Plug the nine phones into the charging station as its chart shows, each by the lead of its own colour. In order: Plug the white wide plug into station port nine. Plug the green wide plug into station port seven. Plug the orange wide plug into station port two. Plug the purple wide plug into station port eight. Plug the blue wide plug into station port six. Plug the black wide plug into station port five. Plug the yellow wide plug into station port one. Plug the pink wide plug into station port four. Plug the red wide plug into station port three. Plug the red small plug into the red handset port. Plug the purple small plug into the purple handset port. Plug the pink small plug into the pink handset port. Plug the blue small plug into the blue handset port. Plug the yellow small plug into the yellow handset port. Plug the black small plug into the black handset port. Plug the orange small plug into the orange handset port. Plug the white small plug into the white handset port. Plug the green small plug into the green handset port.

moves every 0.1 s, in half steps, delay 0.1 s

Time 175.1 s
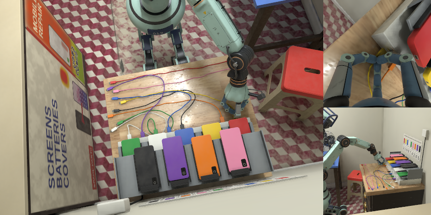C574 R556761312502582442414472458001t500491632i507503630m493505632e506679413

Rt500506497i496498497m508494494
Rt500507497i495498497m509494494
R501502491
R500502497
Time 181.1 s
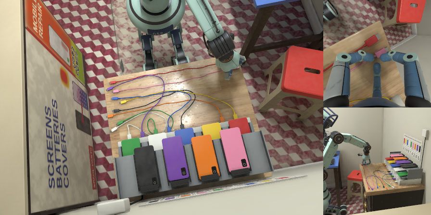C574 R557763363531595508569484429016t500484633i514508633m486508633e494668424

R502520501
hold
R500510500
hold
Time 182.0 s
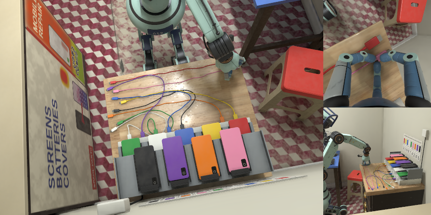C574 R557765363531595508568484429011t500488633i514508632m490506633e495668424

Rt500499500m505497500
Rt500501499i499500500m501499499
Rt500504497i496498498m505497496
R502510501500498503500t500507496i493497496m508495494
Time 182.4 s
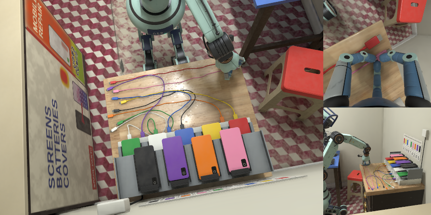C574 R557765363531595508568484429009t500488633i513507631m491506633e495668424

Rt500508496i491495496m510494493
R502508501
Ri496498499
hold
R502500501m508494494
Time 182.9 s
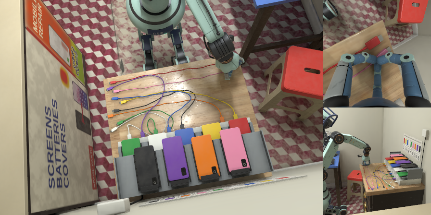C574 R557765363530595508569484429001t500491631i507504628m493505632e495669424

R502490501
R510474503
R522456503t500506496i496498498
R531448505
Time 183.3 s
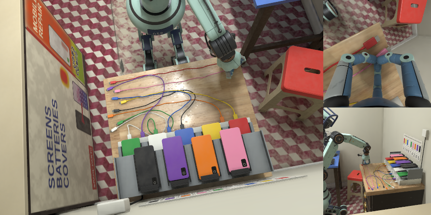C574 R560760364530595508569484429001t500492632i507504629m494505632e495668425

R533450506
R524462505
R510484503
hold
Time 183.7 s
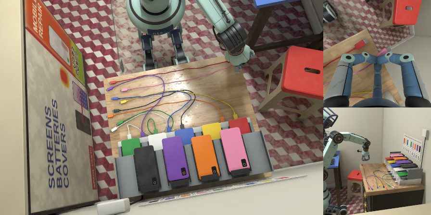C574 R565752365530595508569485429001t500492632i507504629m493505632e496668426

R500500500
hold
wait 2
R485482490500514497500
R472462480500526497500
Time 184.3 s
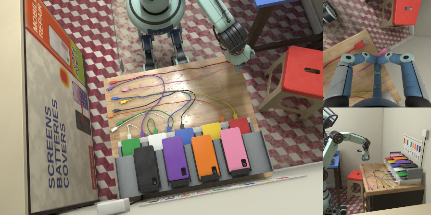C574 R564751364531595507566484427001t500492632i507504629m493505632e495667427

R464452474500532497500
R462450471498536499500
R459452471498536499500
R459456471500536497500
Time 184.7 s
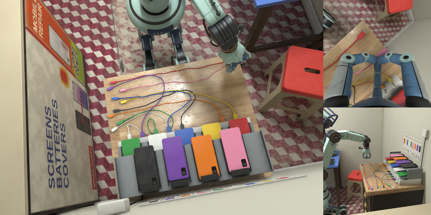C574 R555740357533594498545482412001t500492632i507504629m494505632e490664432

R458462470498536496500
R454472468497536498500
R451480465498536499500
R451488465498536499500
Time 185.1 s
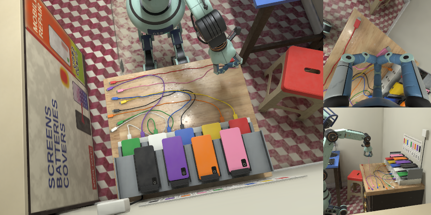C574 R545733350533593487518480404001t500492632i507504629m494505632e486662435

R448496463496538499500
R443502462496536499500
R443508462498536499500
R442510461497536500500
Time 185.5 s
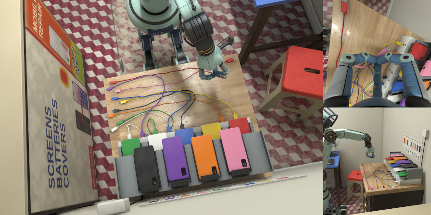C574 R535733343530593478494478403001t500492632i507504629m494505632e484661437

R442510461497536500500
R443512459496536499500
R449516461496536499500
R455520463497536500500
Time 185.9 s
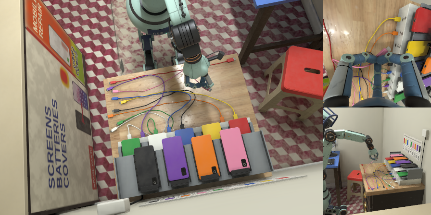C574 R522736333523592468467477409001t500492632i507504629m494505632e484662436

R465528463497536500500
R475536463497538500500
R489544467497538500500
R498550469494536501500
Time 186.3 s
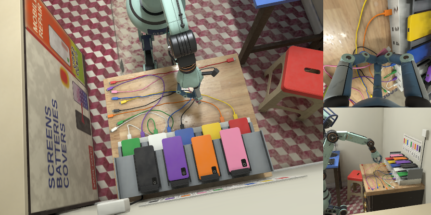C574 R514742325513591462443475422001t500492632i507504629m494506632e484663432

R503556468494536501500
R506556467497536500500
R506558467497536500500
R506556467497534500500
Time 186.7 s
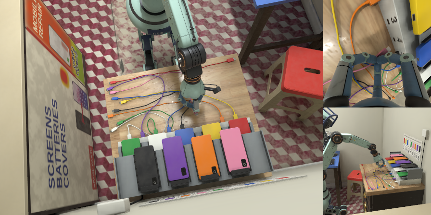C574 R515756317499590457422473444001t500492632i507504629m494506632e489669421

R503540468497526500500
R502522470497516500500
R501510481
hold
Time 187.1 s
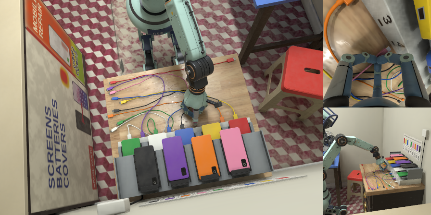C574 R515763311493590456415472455001t500492632i507504629m494506632e492674414

hold
hold
hold
R500500497503498490500
R499498494503496478500
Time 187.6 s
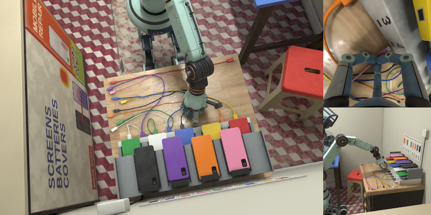C574 R515762311493590456415472455001t500492632i507504629m494506632e492674414

R497498493504496473500
R497498493503496475500
R498498496502498484500
hold
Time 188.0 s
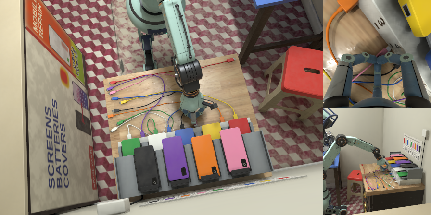C574 R515762309512590459413489452001t500492632i507504629m494506632e488673414

hold
hold
hold
R503500500499502509500
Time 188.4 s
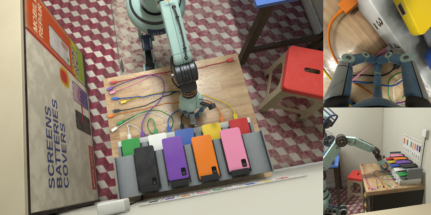C574 R515762310513590459413490452001t500492632i507504629m494506632e488673414

R504502501497502518500
R504502501498504520500
R503500500498504520500
R503500500498502513500
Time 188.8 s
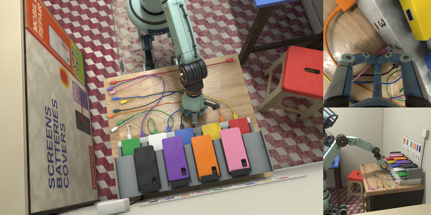C574 R515762309499590457414477454001t500492632i507504629m494506632e491674414

hold
hold
hold
hold
R497500500501500491500
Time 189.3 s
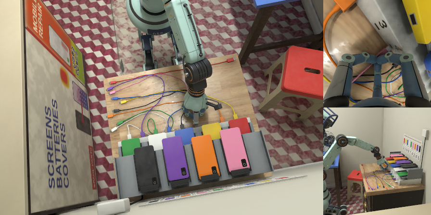C574 R516762309497590457414475455001t500492632i507504629m494506632e492674414

R497500500502498484500
R496500502501498481500
R496500499503498482500
R498498499501498488500
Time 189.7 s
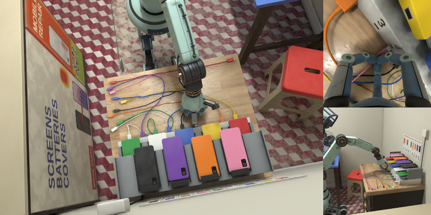C574 R515763310506590458413484454001t500492632i507504629m494506632e490673414

hold
hold
hold
hold
R502502497501500508500
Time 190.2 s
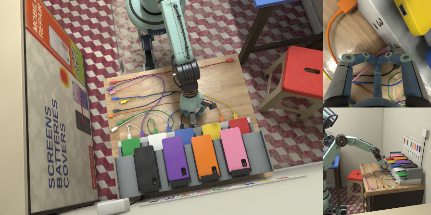C574 R515762310511590458412489453001t500492632i507504629m494506632e489673414

R503502492501502513500
R503500490496502509500
R501498491492500504500
R503496492487500498500
